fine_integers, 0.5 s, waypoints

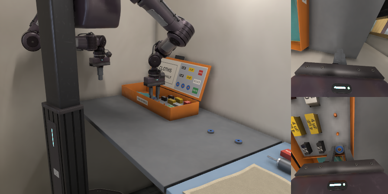R 404 -65 862, 1 0 -100, -96 27 -1, 29. L 254 221 952, 0 0 -100, -100 9 0, 0. Base. Camera -625 -993 1278, 69 67 -29, 70 -72 1
40386,-6458,86213,-18934,24885,-79,2886,25376,22149,95221,-21224,23134,-19,0,0,0,0

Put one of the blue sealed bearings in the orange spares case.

39969,-6511,85063,-19020,24970,20,1918,25439,22137,95245,-21279,23018,-18,329,48,76,9
